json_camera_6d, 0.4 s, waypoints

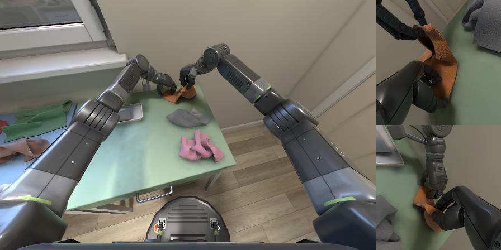R -2 -187 646, -7 53 85, -75 -58 30, 3, tips 19 42 122, 20 60 125, 5 60 124, -13 58 122, -28 59 110. L -117 -176 743, -6 42 91, -97 19 -16, 41, tips 15 -18 124, 21 -74 125, 4 -74 125, -13 -76 122, -27 -78 109. Base. Head 0 48. Camera 1290, 0 -58 -82
{"right": {"position": [-0.002, -0.187, 0.646], "rotation": [-0.653, 0.617, -0.439, -0.754, -0.582, 0.304], "gripper": 0.003, "thumb": [0.019, 0.042, 0.122], "index": [0.020, 0.060, 0.125], "middle": [0.005, 0.060, 0.124], "ring": [-0.013, 0.058, 0.122], "little": [-0.028, 0.059, 0.110]}, "left": {"position": [-0.117, -0.176, 0.743], "rotation": [0.240, 0.888, -0.391, -0.969, 0.193, -0.156], "gripper": 0.041, "thumb": [0.015, -0.018, 0.124], "index": [0.021, -0.074, 0.125], "middle": [0.004, -0.074, 0.125], "ring": [-0.013, -0.076, 0.122], "little": [-0.027, -0.078, 0.109]}, "base": [0.000, 0.000, 0.000], "head": [0.001, 0.837]}

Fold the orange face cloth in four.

{"right": {"position": [-0.003, -0.187, 0.647], "rotation": [-0.653, 0.618, -0.439, -0.755, -0.581, 0.304], "gripper": 0.000, "thumb": [0.017, 0.052, 0.118], "index": [0.020, 0.053, 0.122], "middle": [0.004, 0.059, 0.124], "ring": [-0.013, 0.058, 0.122], "little": [-0.027, 0.059, 0.110]}, "left": {"position": [-0.119, -0.172, 0.744], "rotation": [0.236, 0.886, -0.400, -0.969, 0.182, -0.170], "gripper": 0.044, "thumb": [0.015, -0.018, 0.124], "index": [0.022, -0.076, 0.125], "middle": [0.004, -0.079, 0.126], "ring": [-0.013, -0.076, 0.122], "little": [-0.027, -0.078, 0.109]}, "base": [0.000, 0.000, 0.000], "head": [0.003, 0.837]}
